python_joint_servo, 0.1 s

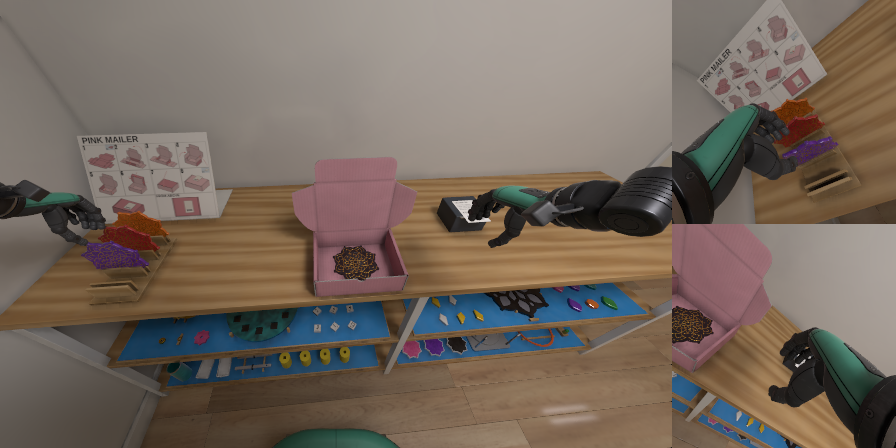R joints 44 96 -43 128 64 -42 38, 468 -312 225, 20 4 -98, 96 18 20, 52, tips 15 13 124, 21 80 125, 4 81 125, -13 81 122, -27 83 109. L joints 53 87 -52 81 90 -49 -2, 501 580 180, 1 1 -100, -99 -11 -1, 37, tips 15 -21 124, 21 -73 125, 4 -73 125, -13 -74 122, -28 -75 109. Torso joints 285. Base. Head 0 37. Camera 123 0 547, 74 0 -67, 0 -100 0
right.servo_j([0.776, 1.669, -0.759, 2.241, 1.111, -0.727, 0.657])
right.gripper.move(0.052)
right.move_thumb(0.015, 0.013, 0.124)
right.move_index(0.021, 0.080, 0.125)
right.move_middle(0.004, 0.081, 0.125)
right.move_ring(-0.013, 0.081, 0.122)
right.move_little(-0.027, 0.083, 0.109)
left.servo_j([0.928, 1.526, -0.905, 1.407, 1.565, -0.851, -0.029])
left.gripper.move(0.037)
left.move_thumb(0.015, -0.021, 0.124)
left.move_index(0.021, -0.073, 0.125)
left.move_middle(0.004, -0.073, 0.125)
left.move_ring(-0.013, -0.074, 0.122)
left.move_little(-0.028, -0.075, 0.109)
torso.move(0.285)
base.move(0.000, 0.000, 0.000)
head.move(0.001, 0.649)

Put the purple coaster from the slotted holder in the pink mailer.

right.servo_j([0.777, 1.667, -0.759, 2.240, 1.111, -0.729, 0.657])
right.move_middle(0.003, 0.080, 0.126)
right.move_little(-0.027, 0.082, 0.109)
left.servo_j([0.907, 1.519, -0.919, 1.400, 1.565, -0.814, -0.031])
left.gripper.move(0.028)
left.move_thumb(0.015, -0.026, 0.124)
left.move_index(0.021, -0.068, 0.125)
left.move_middle(0.004, -0.068, 0.125)
left.move_ring(-0.013, -0.069, 0.122)
left.move_little(-0.028, -0.070, 0.109)
head.move(0.002, 0.649)
